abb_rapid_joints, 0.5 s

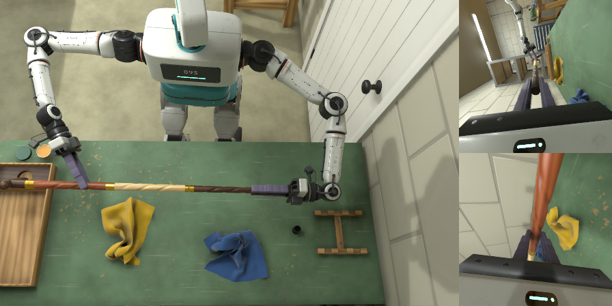R joints 114 94 -117 116 120 -19 -115, 542 -318 197, 79 53 -31, -34 -3 -94, 26. L joints 76 62 -90 66 2 83 164, 515 247 185, 5 -100 2, 4 -2 -100, 20. Torso joints 290. Base. Camera 878 144 1413, -37 1 -93, -7 100 3
T_ROB_R: MoveAbsJ [114.1,93.5,-116.6,116.0,120.2,-19.3,-114.7], vmax, fine, tool0;
T_ROB_R: g_MoveTo 25.9;
T_ROB_L: MoveAbsJ [75.8,61.8,-89.7,65.6,1.6,83.5,163.6], vmax, fine, tool0;
T_ROB_L: g_MoveTo 19.5;
Set_torso [289.7];
Set_base [0.0,0.0,0.0];

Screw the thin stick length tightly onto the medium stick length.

T_ROB_R: MoveAbsJ [114.2,93.8,-116.7,116.2,121.4,-19.0,-115.5], vmax, fine, tool0;
T_ROB_R: g_MoveTo 0.0;
T_ROB_L: MoveAbsJ [70.5,61.5,-81.3,65.5,-2.3,83.6,126.9], vmax, fine, tool0;
T_ROB_L: g_MoveTo 13.2;
